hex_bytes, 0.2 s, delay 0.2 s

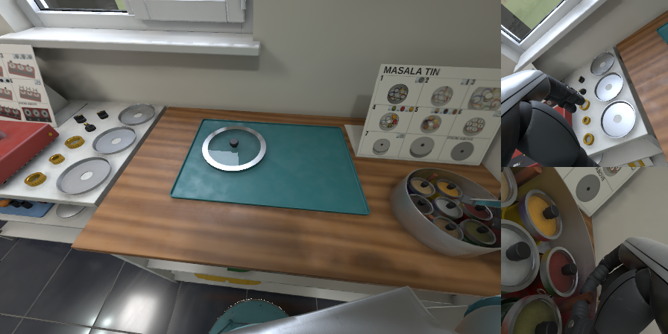R 602 423 180, 32 92 -21, 69 -7 72, 2, tips 18 34 106, 19 57 107, 7 45 64. L -465 96 128, 0 100 0, 20 0 -98, 96, tips 15 12 123, 21 -106 124, 4 -106 125. Base. Head -11 50. Camera 494, 0 77 64, 100 0 0

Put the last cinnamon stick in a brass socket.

7CE7F98047EB9177DEFE6800800800800800800800800800800800800800800800000800800800800800800800800800800800800800800
